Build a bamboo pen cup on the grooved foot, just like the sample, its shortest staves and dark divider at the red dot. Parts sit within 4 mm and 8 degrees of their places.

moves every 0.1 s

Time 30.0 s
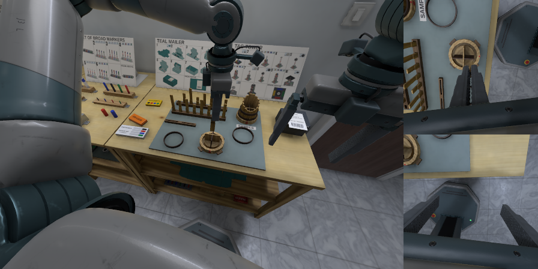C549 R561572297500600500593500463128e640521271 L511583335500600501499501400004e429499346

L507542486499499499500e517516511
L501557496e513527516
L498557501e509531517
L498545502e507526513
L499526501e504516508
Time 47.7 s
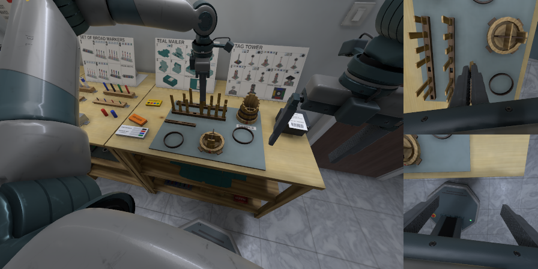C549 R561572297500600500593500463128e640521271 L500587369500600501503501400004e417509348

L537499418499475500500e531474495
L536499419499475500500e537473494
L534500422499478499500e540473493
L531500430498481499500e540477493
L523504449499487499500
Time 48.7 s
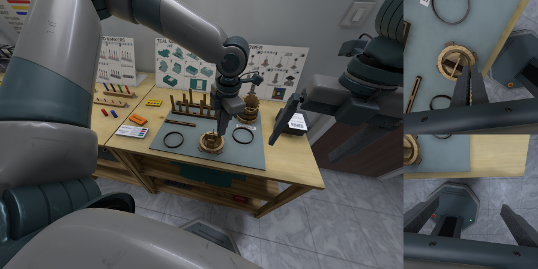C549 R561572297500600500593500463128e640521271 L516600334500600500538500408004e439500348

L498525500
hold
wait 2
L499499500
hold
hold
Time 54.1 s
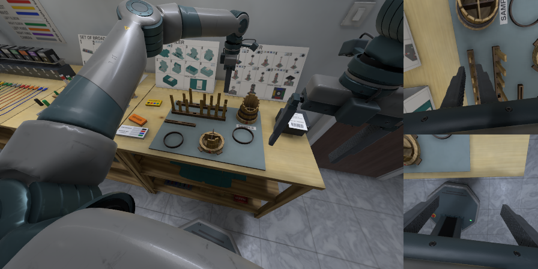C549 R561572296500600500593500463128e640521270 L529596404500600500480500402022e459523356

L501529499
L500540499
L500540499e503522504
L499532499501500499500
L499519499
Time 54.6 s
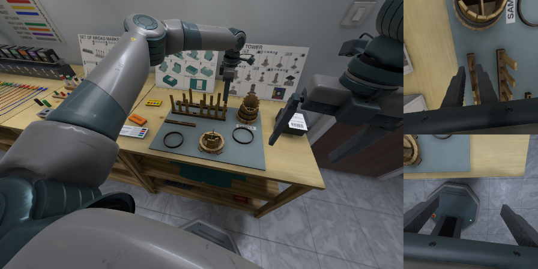C549 R561572296500600500593500463128e640521270 L529610404500600500480500402022e459530358

hold
hold
L500499498500500500478
hold
hold
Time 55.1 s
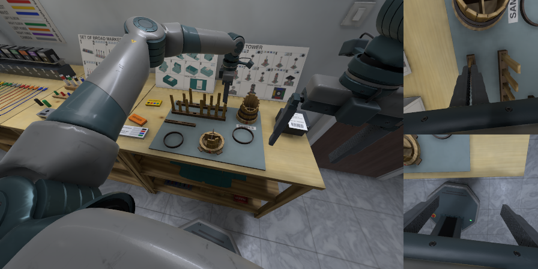C549 R561572296500600500593500463128e640521270 L529612404500600500480500402005e458531358

L499499499
hold
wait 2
L499486499
L499471498
L498446495500501500500e500475494
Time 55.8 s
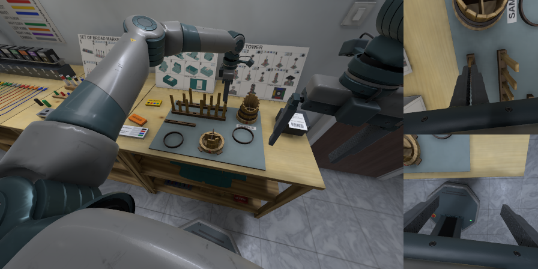C549 R561572296500600500593500463128e640521270 L529609404500600500480500402004e458529358

L494429487500502500500e495463491
L485423469500506500500e477454489
L476428448500511500500e460454488
L467449431499516500500e446462488
L463471422499520500500e442474489
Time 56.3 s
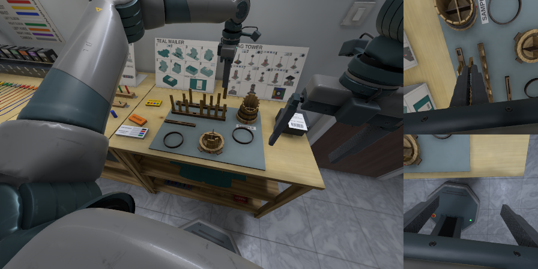C549 R561572296500600500593500463128e640521270 L524582391501600502471502404004e446512353

L461489418499522501500e444484490
L461497417499524501500e448491491
L462499416499524501500e452493490
L462500417498524500500e456496490
L463500419498521500500e462495489
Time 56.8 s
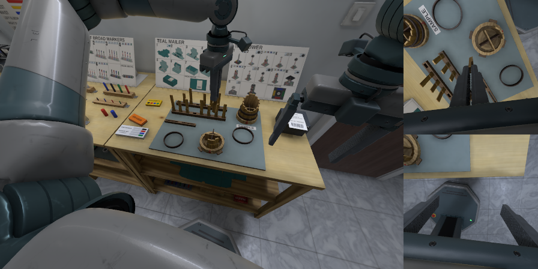C549 R561572297500600500593500463128e640521270 L509579358501600502442502419004e424506348

L465503426498517500500e469497490
L474513444499512501500
L484528464499507501500
L494548483
L501563494e510532517
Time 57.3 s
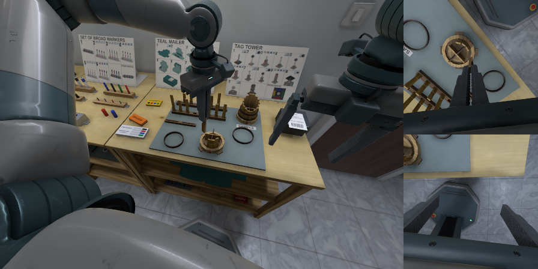C549 R561572297500600500593500463128e640521271 L500586338500600501429501429004e416507347

L503561498e512531517
L503548498e510525513
L502527498e506515508
hold
hold
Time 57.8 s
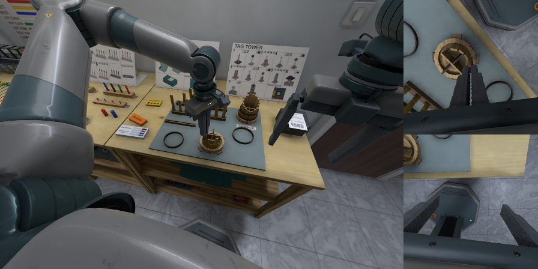C549 R561572297500600500593500463128e640521271 L501605337500600500429500430004e419516352

hold
hold
L500500499
L502500500
L504501500
L505502500
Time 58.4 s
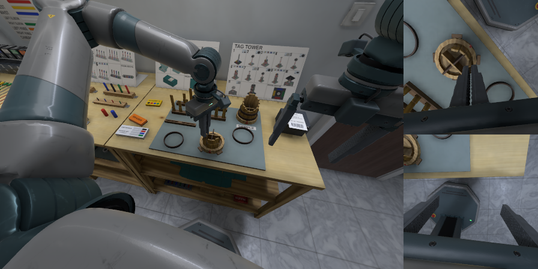C549 R561572297500600500593500463128e640521271 L501605337500600500429500430004e420516352

L503504499
hold
L499503498
L499503498
L500505498
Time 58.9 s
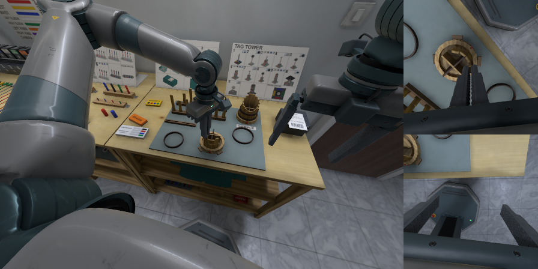C549 R561572297500600500593500463128e640521271 L502607337500600500429500430004e421517352

L500506499
L500506499
L500506499
L500506499
hold
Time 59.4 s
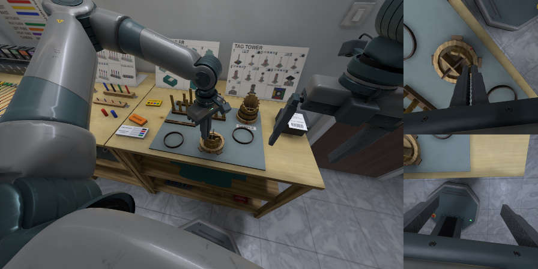C549 R561572297500600500593500463128e640521271 L502610337500600500429500430004e422519353

hold
hold
L499500499
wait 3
L500499499500500499510
hold
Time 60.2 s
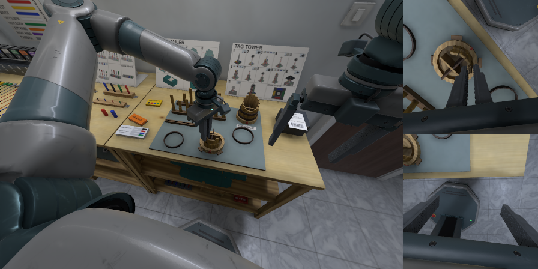C549 R561572297500600500593500463128e640521271 L502610337500600500429500430015e422520353

hold
L500499499500500500500
hold
hold
L500498499
L499488499
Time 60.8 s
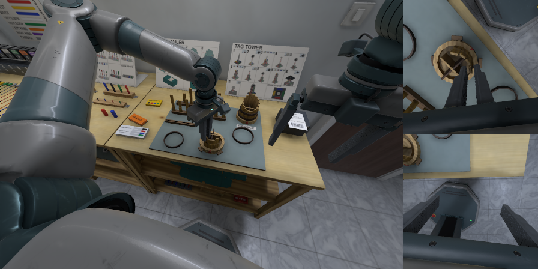C549 R561572297500600500593500463128e640521271 L502610337501600500429500430014e421520353

L499474501
L501462510500497500500e495480491
L503457523500492500508
L507466545500485501500
L510479565500478501500
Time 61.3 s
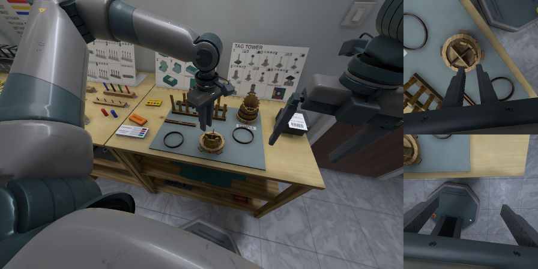C549 R561572297500600500593500463128e640521271 L503597344501600500434501425022e419513351

L512492580500473501500e513506506
L512499586500471500500e519508508
L512500586500471500500e524508508
L511500582501473500500e529510509
L509500564501479500500e526509507
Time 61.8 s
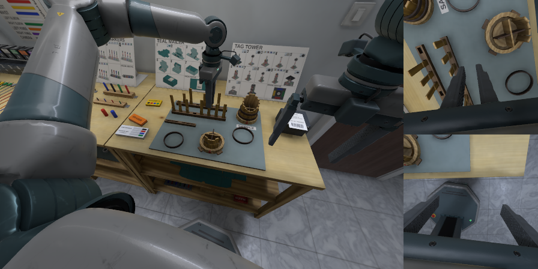C549 R561572297500600500593500463128e640521271 L507595377500600498467499406022e426516353

L506500543502485500500
L503500521
L501500508
hold
hold
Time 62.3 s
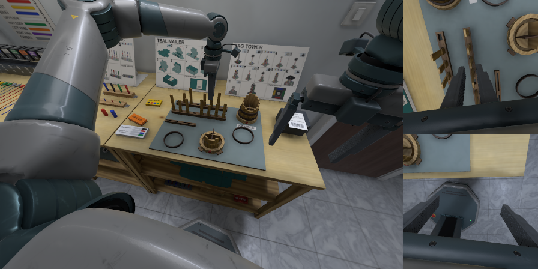C549 R561572296500600500593500463128e640521270 L509595388500600500480500402022e431517354

hold
L500506499
L500513499
L500526499
L500535499
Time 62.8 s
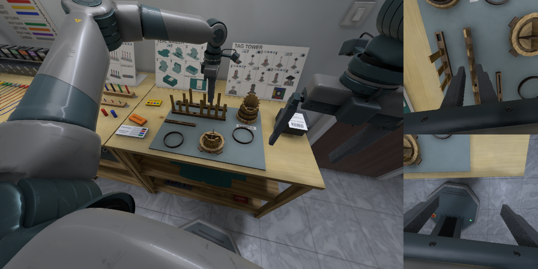C549 R561572297500600500593500463128e640521271 L509600388500600500480500402022e431519355

L500536499
L500529499e504515505
L499517499e504508503
hold
hold
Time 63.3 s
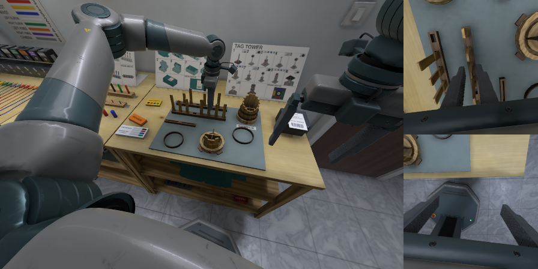C549 R561572296500600500593500463128e640521270 L509610388500600500480500402022e431524356

L500499499500500500478
hold
hold
hold
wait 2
L500486499
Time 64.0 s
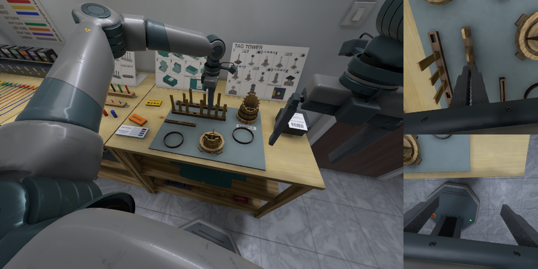C549 R561572297500600500593500463128e640521270 L509610388500600500480500402004e431524356

L500472499500499500500
L501448495500497500500
L502434488500493500500e500467489
L506437467500483500500e500461486
L511451446500472500500e502460485
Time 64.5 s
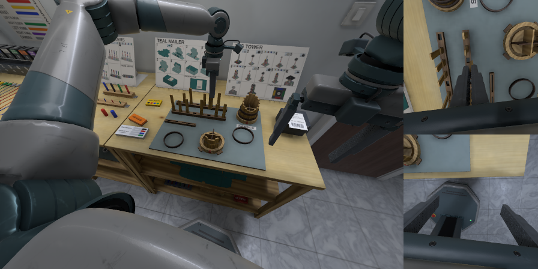C549 R561572296500600500593500463128e640521270 L510590383501600500491501400004e430514353

L515472427499462500500e504463485
L517486418499456500500
L517495413498453500500
L517499413498453500500e521466484
L515500422498457500500
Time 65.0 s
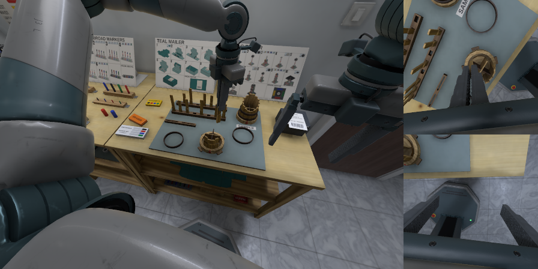C549 R561572297500600500593500463128e640521271 L517585351500600501550501413004e433499347

L512501435499465500500
L507505457499476500500
L503511477
L499528492
L497544499e509520513
